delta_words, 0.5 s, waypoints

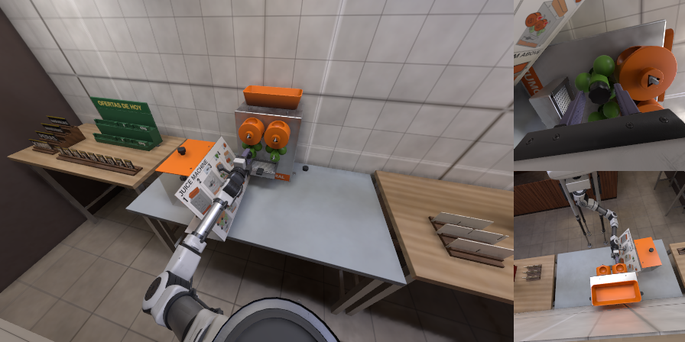R -43 487 678, 27 -2 96, -4 -100 0, 53. Base. Camera 714, 0 65 76, 100 0 0

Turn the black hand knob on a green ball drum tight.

R down 1 tipnear 8 tipright 30 close 25 B500501500
